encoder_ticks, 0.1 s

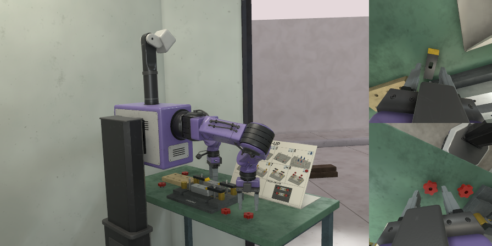R joints 91 97 54 139 -95 -80 -142, 281 -328 56, 0 0 -100, -53 85 0, 56. L joints 91 22 61 84 -65 -73 50, 518 85 48, 0 0 -100, -52 -85 0, 48. Torso joints 825. Base. Camera -858 -1189 613, 67 73 -13, 73 -68 -4
3083,3155,2660,3633,964,1133,436,56,3086,2294,2743,3005,1306,1218,2617,48,825,0,0,2048

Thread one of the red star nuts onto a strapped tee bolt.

3078,3148,2651,3627,950,1147,436,56,3081,2292,2741,3002,1301,1224,2616,48,825,0,0,2048
